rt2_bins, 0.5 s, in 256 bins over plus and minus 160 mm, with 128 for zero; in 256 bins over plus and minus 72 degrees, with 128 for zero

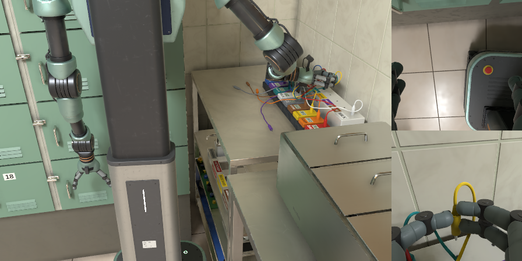R 237 -733 1034, -16 -98 -12, -99 16 -1, 4, tips 0 -13 129, 12 8 130, -12 9 130. L 216 263 608, 15 3 -99, 0 -100 -3, 126, tips 0 75 145, 12 -74 147, -12 -74 147. Base. Camera -1195 -137 1641, 87 -3 -49, -5 -100 -3

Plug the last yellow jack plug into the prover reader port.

0 128 127 115 127 129 129 255 128 128 128 128 128 128 128 128 128 128 128 128 128 128 128 0 128 128 128 128 128 128 128 128 128 128 128 128
